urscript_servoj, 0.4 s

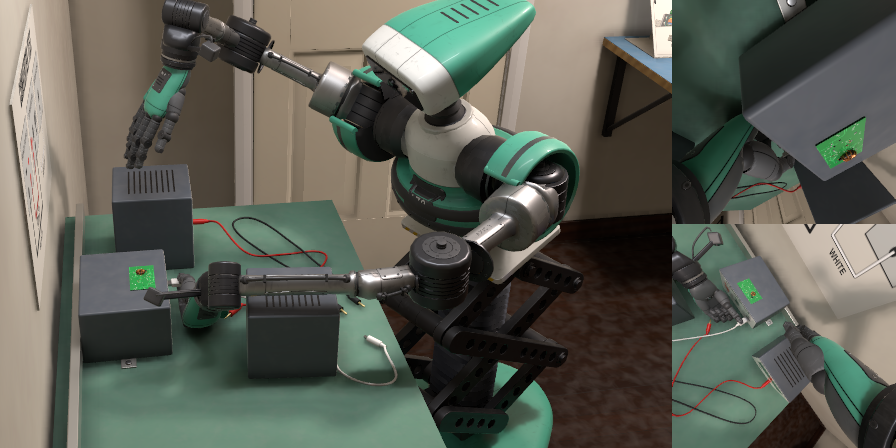R joints 142 45 -90 84 -78 106 -134, 550 -212 1025, -42 4 -91, 90 -10 -42, 30, tips 55 104 74, 27 143 97, 5 153 102, -18 145 97, -40 123 85. L joints 104 16 -87 53 133 -71 99, 641 -87 824, -29 -96 -4, -6 -2 100, 0, tips 16 -37 124, 18 -55 126, 6 -45 63, -10 -43 56, -22 -42 50. Torso joints 89. Base. Camera 1312 1096 1710, -57 -66 -49, -78 63 5
servoj([2.4853, 0.7879, -1.5689, 1.4620, -1.3667, 1.8562, -2.3393]) # right
rq_move(177) # right
set_thumb([0.055, 0.104, 0.074]) # right
set_index([0.027, 0.143, 0.097]) # right
set_middle([0.005, 0.153, 0.102]) # right
set_ring([-0.018, 0.145, 0.097]) # right
set_little([-0.040, 0.123, 0.085]) # right
servoj([1.8223, 0.2802, -1.5115, 0.9251, 2.3247, -1.2470, 1.7246]) # left
rq_move(255) # left
set_thumb([0.016, -0.037, 0.124]) # left
set_index([0.018, -0.055, 0.126]) # left
set_middle([0.006, -0.045, 0.063]) # left
set_ring([-0.010, -0.043, 0.056]) # left
set_little([-0.022, -0.042, 0.050]) # left
set_torso([0.089])
set_base([0.000, 0.000, 0.0000])

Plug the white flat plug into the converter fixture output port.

servoj([2.4845, 0.7878, -1.5693, 1.4607, -1.3670, 1.8557, -2.3404]) # right
set_thumb([0.056, 0.104, 0.075]) # right
set_middle([0.005, 0.152, 0.103]) # right
set_ring([-0.017, 0.144, 0.098]) # right
servoj([1.8230, 0.2585, -1.5079, 0.8853, 2.3252, -1.2603, 1.7137]) # left
set_thumb([0.019, -0.052, 0.119]) # left
set_index([0.019, -0.039, 0.119]) # left
set_ring([-0.010, -0.042, 0.056]) # left
set_little([-0.022, -0.042, 0.051]) # left
set_base([0.000, 0.000, -0.0001])
